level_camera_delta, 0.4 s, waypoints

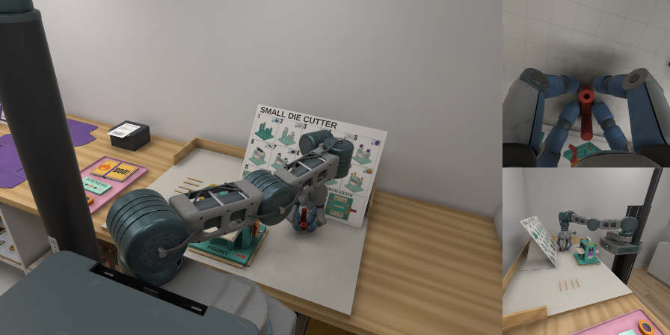R 188 674 797, 0 100 0, -61 0 80, 32, tips 0 -26 158, 25 0 157, 0 25 157, -26 0 157. Base. Camera 711, 2 52 85, 100 -5 0

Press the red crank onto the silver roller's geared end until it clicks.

R500500500500500500485t500509500i492500500m500492500r508500500 B500500500
